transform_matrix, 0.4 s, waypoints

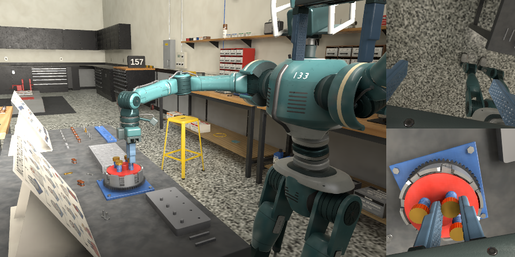R 558 -278 995, 1 0 -100, 2 100 0, 23. L 435 408 1361, 0 0 -100, 0 -100 0, 110. Base. Camera 836 738 1355, -45 -86 -23, -89 46 1
right matrix: -1.000 0.018 0.005 0.558 0.018 1.000 0.001 -0.278 -0.005 0.001 -1.000 0.995; gripper: 0.023
left matrix: 1.000 0.000 0.000 0.435 0.000 -1.000 0.000 0.408 0.000 0.000 -1.000 1.361; gripper: 0.110
base: 0.000 0.000 0.000

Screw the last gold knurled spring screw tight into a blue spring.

right matrix: -0.542 0.840 0.004 0.558 0.840 0.542 -0.003 -0.278 -0.005 0.002 -1.000 0.995; gripper: 0.000
